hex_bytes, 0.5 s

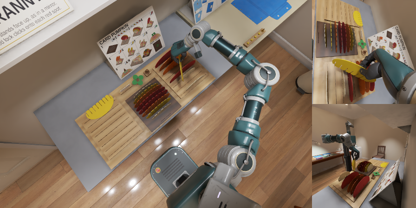R 140 822 494, 20 98 0, -98 20 -5, 0, tips 15 39 123, 24 51 125, 7 52 124, -10 42 56, -22 42 51. Base. Camera 1082, 1 96 28, 100 -1 0

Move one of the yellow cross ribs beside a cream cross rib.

81E6D67BD6A488CC37FFF80D7FA7FC800800800800800800800800800800800800800800800
